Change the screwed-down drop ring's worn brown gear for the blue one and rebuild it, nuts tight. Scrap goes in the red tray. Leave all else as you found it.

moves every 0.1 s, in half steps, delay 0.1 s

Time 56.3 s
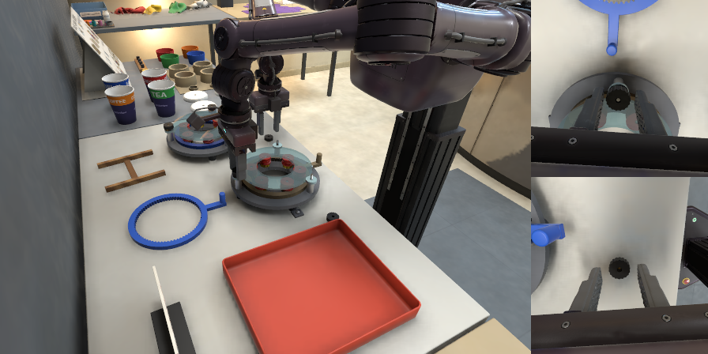C536 R504621477500600500590500543042e497524544 L485611407500600500460500591036e543521365

L504498499500588500500e497478513
L503498500500606500500
L503498500500608500500
L504498499500608500500e500472516
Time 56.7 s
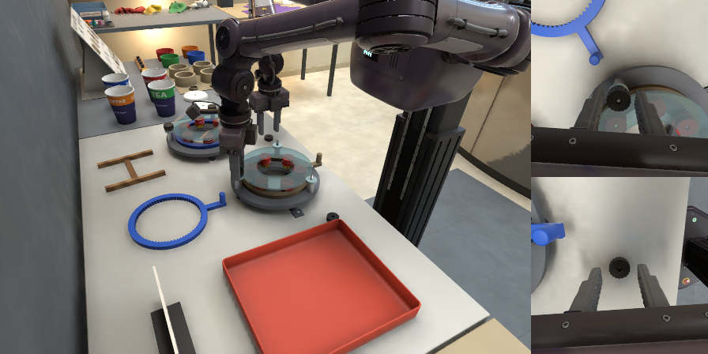C536 R504621477500600500590500543042e497524544 L485611407500600500524500597036e543517367

L504498499500608500500
L502498499501608502500
L503498500501608502500e501472520
L504498499500608500500
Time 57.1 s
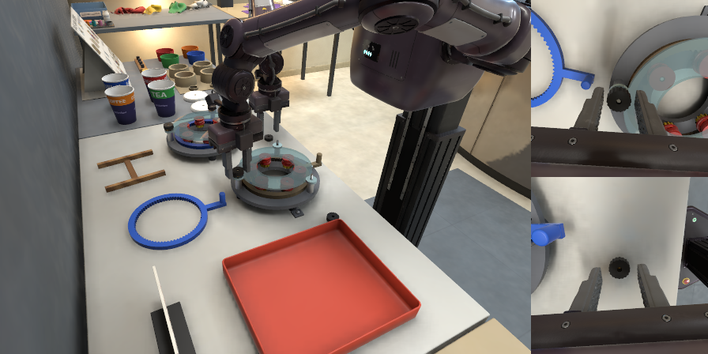C536 R504621477500600500590500543042e497524544 L485611407500600500588500547036e543511370

L504498499500608500500
L502498499500608500500e501472526
L502498499500608500500e500482518
L502498499501608502500e500496506
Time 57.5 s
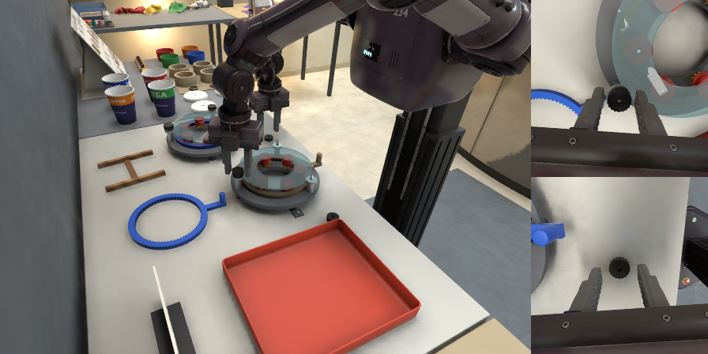C536 R504621477500600500590500543042e497524544 L485611407500600500594499466036e544504375

L503500497501608502500e498502501
L503498497500608500500e498502504
L503498500500608500500e497504503
L503498500501608502500e497504503
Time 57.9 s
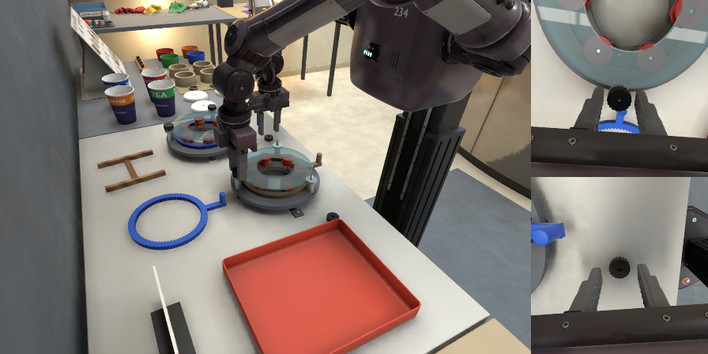C536 R504621477500600500590500543042e497524544 L485611407501600500538500407036e544503375

L503500500501608502500e498500504
L504500499500608500500e497502505
L504498499500608500500e497504503
L503498500500608500500e498504501
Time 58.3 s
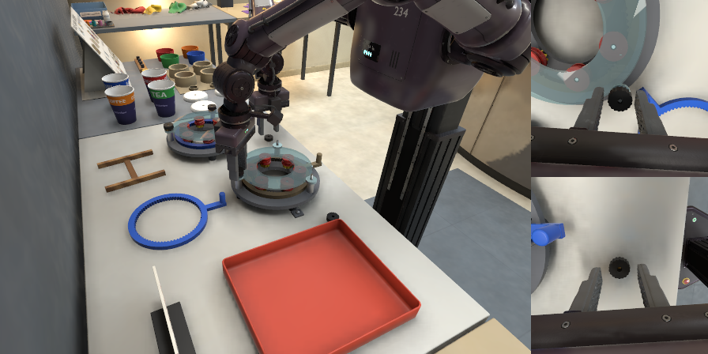C536 R504621477500600500590500543042e497524544 L485611407500600500457500410036e544503376

L502498499500608500500e497506500
L502498499500608500500e497504500
L502500499501608502500e498502501
L504500499500608500500e498504501
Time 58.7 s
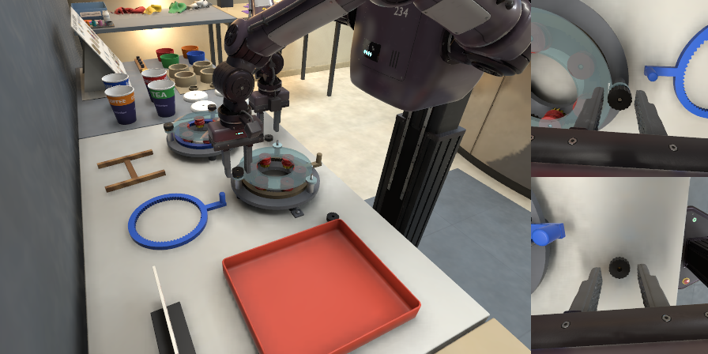C536 R504621477500600500590500543042e497524544 L485611407500600500404500472036e544503375

L504498499500608500500
L503498500500608500500
L503498500500600500500
L503498500500562500500
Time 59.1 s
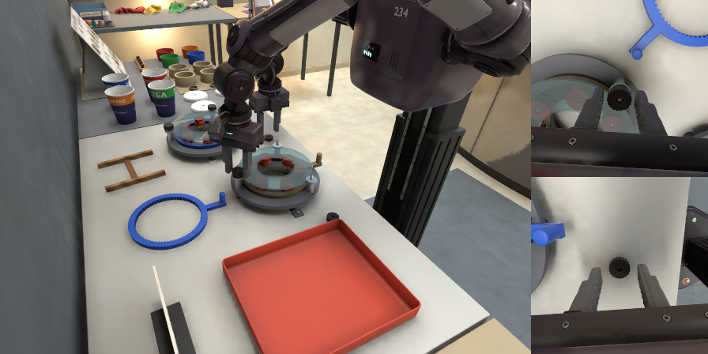C536 R504621477500600500590500543042e497524544 L485611407500600500414500552036e544501378

hold
hold
L503498497500500500472
hold
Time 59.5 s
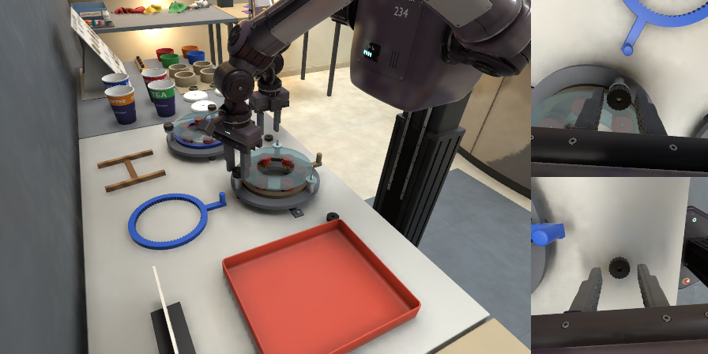C536 R504621477500600500590500543042e497524544 L485611407500600500425500566036e545499380

hold
hold
hold
hold
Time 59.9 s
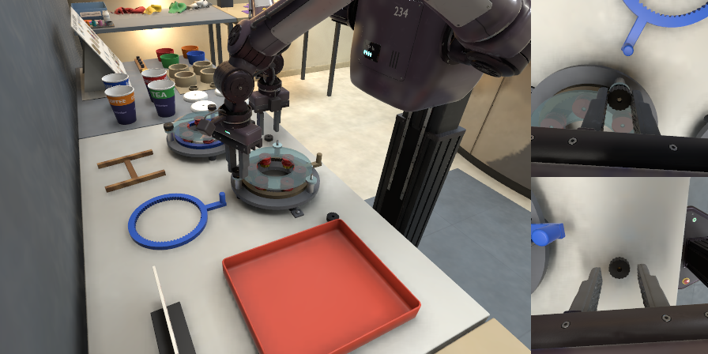C536 R504621477500600500590500543042e497524544 L485611407500600499425500566026e545499380

L503500500500492500500
L503500500500452500500
L503500500501412502500
L503500500501394502500
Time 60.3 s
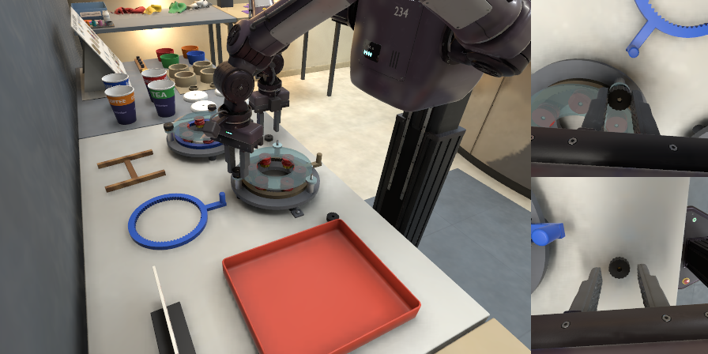C536 R504621477500600500590500543042e497524544 L485611407500600500411500545026e545500379

L503500500501392502500
L503500500501392502500
L503500500501392502500
L503500500500390500500
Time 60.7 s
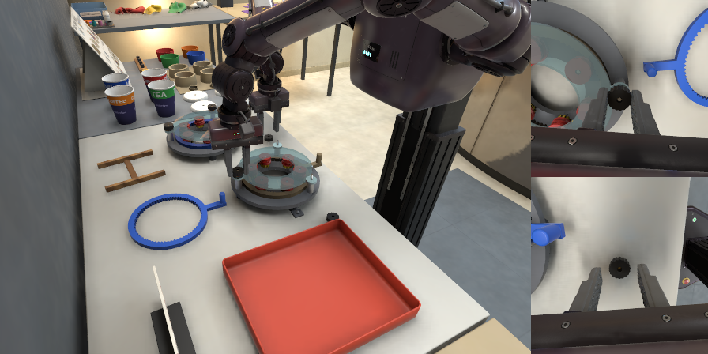C536 R504621477500600500590500543042e497524544 L485611407500600500406500465026e544506373

L504500499500392500500
L504500499498392501500
L504500499498392501500
L504500499500392500500
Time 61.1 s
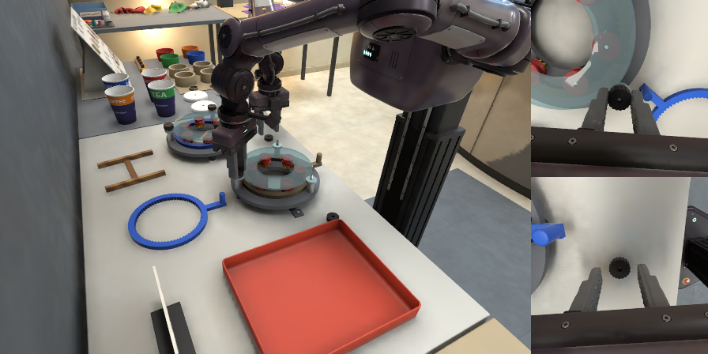C536 R504621477500600500590500543042e497524544 L485611407500600500464500407026e543513369

L506500500500392500500e496516498
L506500500500392500500e495506504
L504500502500392500500e497500505
L504500502500390500500e497502505
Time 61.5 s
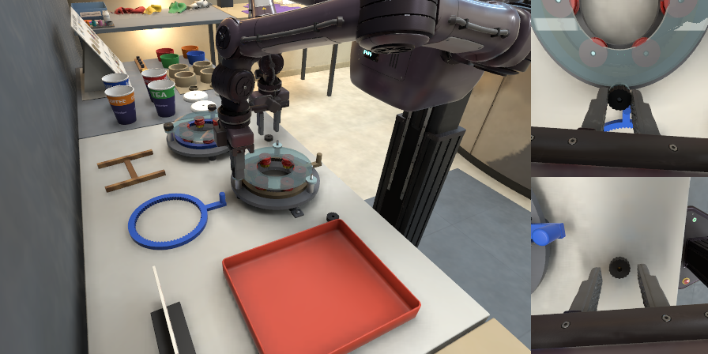C536 R504621477500600500590500543042e497524544 L485611407500600500545500411026e543517366

L504500502500392500500e497504505
L504500502500392500500e497502505
L504500502500392500500e495502507
L504500502500392500500e497502505
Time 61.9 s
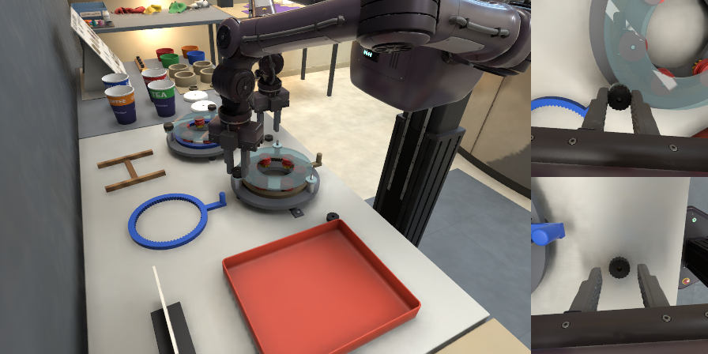C536 R504621477500600500590500543042e497524544 L485611407500600500596500474026e543517367

L504500502500392500500e495504507
L504500502500392500500e495504507
L504500502500392500500e495508504
L503500503500392500500e497506503
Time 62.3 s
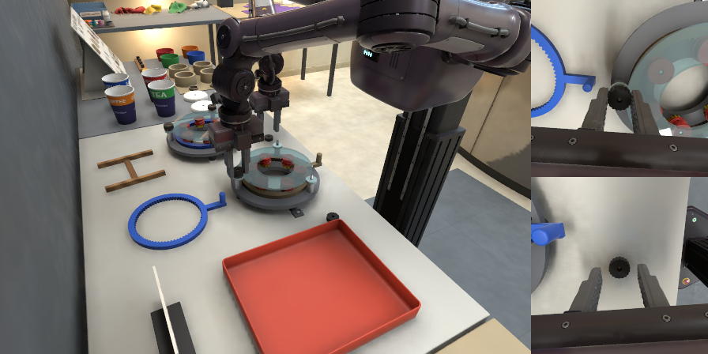C536 R504621477500600500590500543042e497524544 L485611407500600500584500554026e543517367

L501500502500392500500e497500505
L501500502500392500500e497502505
L501500502500392500500e498500504
L501500502500392500500
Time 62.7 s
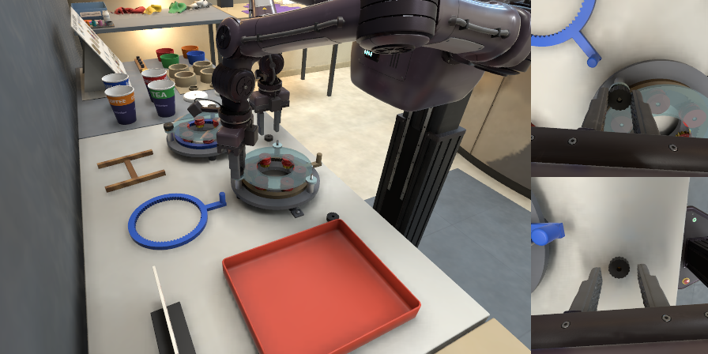C536 R504621477500600500590500543042e497524544 L485611407500600500517500599026e543517367

L501500502500400500500e496520498
L503500500500438500500
L503500500500478500500
hold
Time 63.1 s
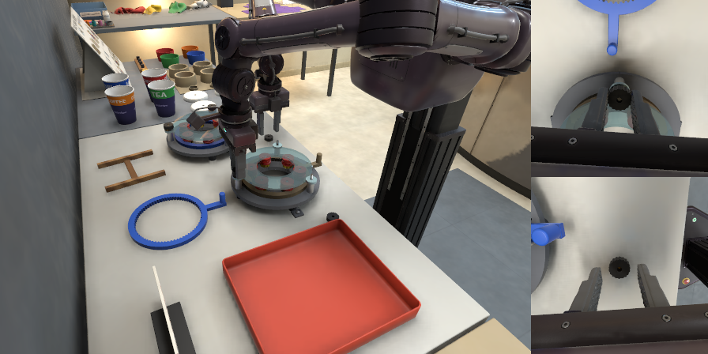C536 R504621477500600500590500543042e497524544 L485611407500600500459500591026e543519366

hold
L503500500500500500510
hold
hold
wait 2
